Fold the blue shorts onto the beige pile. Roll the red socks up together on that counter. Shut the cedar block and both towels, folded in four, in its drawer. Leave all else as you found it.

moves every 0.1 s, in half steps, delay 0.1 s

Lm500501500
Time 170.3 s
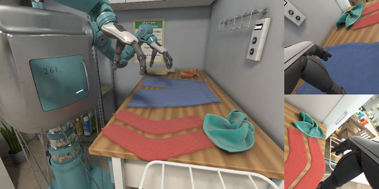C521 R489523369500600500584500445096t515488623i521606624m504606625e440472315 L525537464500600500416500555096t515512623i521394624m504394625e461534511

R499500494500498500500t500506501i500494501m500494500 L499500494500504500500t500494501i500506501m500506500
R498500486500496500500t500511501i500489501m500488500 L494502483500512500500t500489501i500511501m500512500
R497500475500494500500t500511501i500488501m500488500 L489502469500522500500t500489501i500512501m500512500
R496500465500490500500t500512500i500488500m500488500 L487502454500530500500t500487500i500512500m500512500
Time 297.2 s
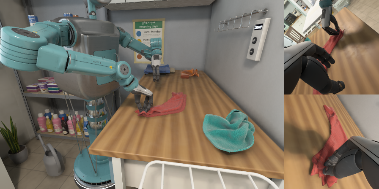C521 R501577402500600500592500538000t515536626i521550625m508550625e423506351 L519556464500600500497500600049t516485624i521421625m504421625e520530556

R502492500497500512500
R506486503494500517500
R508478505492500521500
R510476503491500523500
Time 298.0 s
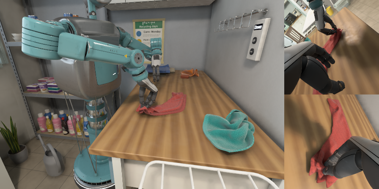C521 R503571403472595489588530536000t515536626i521550625m508550625e440499356 L519556464500600500497500600049t516485624i521421625m504421625e520530556

R517494506491500525500
R519494508491500525500
R521494508489500523500
R519498508489500523500
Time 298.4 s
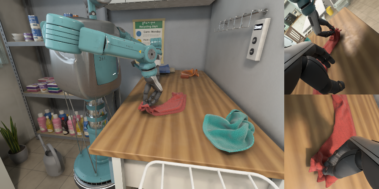C521 R506569404457589483582546534000t515536626i521549625m508550625e452497363 L519556464500600500497500600049t516485624i521421625m504421625e520530556

R519500508489500523500
R519502508491500523500
R519504508491500523500
R519508508489498523500
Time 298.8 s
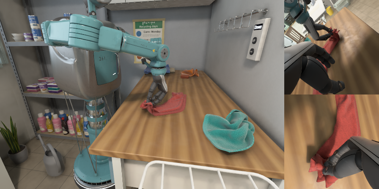C521 R510569405441577476571564529000t515536626i521549625m508550625e462497373 L519556464500600500497500600049t516485624i521421625m504421625e520530556

R521510508489498523500
R521512508489500523500
R519514508489500523500
R515512506492500519500
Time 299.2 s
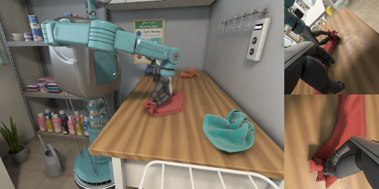C521 R514571407430566471561576525000t515536626i521548625m508550625e472501387 L519556464500600500497500600049t516485624i521421625m504421625e520530556

R511510505494500513500
hold
hold
R500500500500500500500
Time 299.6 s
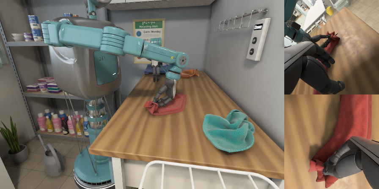C521 R515572407425559469554581522000t515536626i521548625m508550625e475503393 L519556464500600500497500600049t516485624i521421625m504421625e520530556

hold
hold
R500504500
R500508500
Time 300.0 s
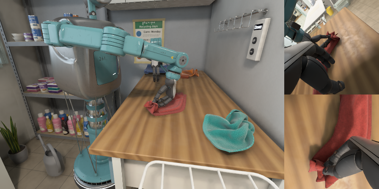C521 R515572408425559469554581522000t515536626i521548625m508550625e475503393 L519556464500600500497500600049t516485624i521421625m504421625e520530556

R500510500
R500508500
hold
hold
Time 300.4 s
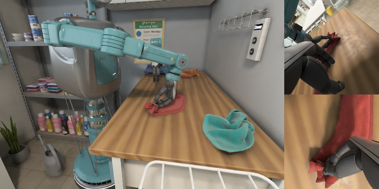C521 R515574408425559469554581522000t515536626i521548625m508550625e475504394 L519556464500600500497500600049t516485624i521421625m504421625e520530556

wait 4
Rt504537483i497480490m497491495
R500498498t502520492i499495497m496500498
R498498498t500500498i500508500m498510500
R496496500t500494499i500515501m499513500
R496496500t500492499i500517500m499513500
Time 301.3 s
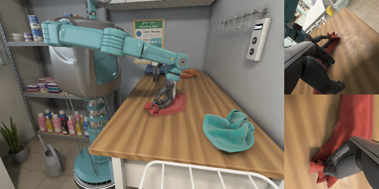C521 R515573407425558469554581522002t515537624i521553625m505555625e475504393 L519556464500600500497500600049t516485624i521421625m504421625e520530556

R498496500t500492500i500512500
R498496498t500497500i500503500m499502501
R498496498i500498500
Rt500501500
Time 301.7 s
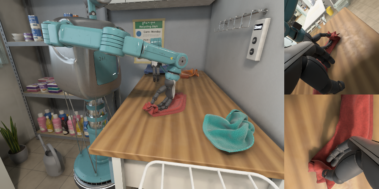C521 R515572407425559469554581522021t515529624i521566626m504565625e474503392 L519556464500600500497500600049t516485624i521421625m504421625e520530556

R498498500
R498498500
hold
hold
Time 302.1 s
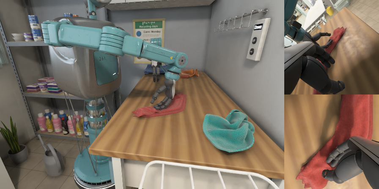C521 R514572407425559469554581522019t515530624i521564625m504564626e474503392 L519556464500600500497500600049t516485624i521421625m504421625e520530556

hold
R506500503
R513498506
R519496510
R523492511
